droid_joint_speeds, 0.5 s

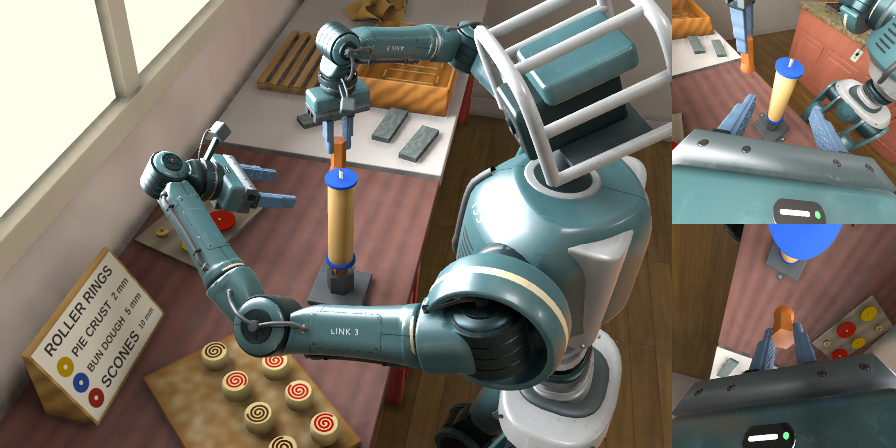R joints 99 43 -81 98 -81 104 -83, 461 -195 1128, 0 0 -100, 64 76 0, 25. L joints 71 10 -42 56 116 -106 107, 485 -3 1146, -55 -72 -43, -79 61 1, 75. Torso joints 448. Base. Camera -38 861 1917, 33 -69 -65, -90 -43 0

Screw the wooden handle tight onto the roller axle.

[0.58, -0.19, -0.29, -0.20, 0.44, 0.05, -1.81, 0.87, 0.00, 0.00, 0.00, 0.00, 0.00, 0.00, 0.00, 0.32, -0.001, 0.000, 0.000, 0.000]
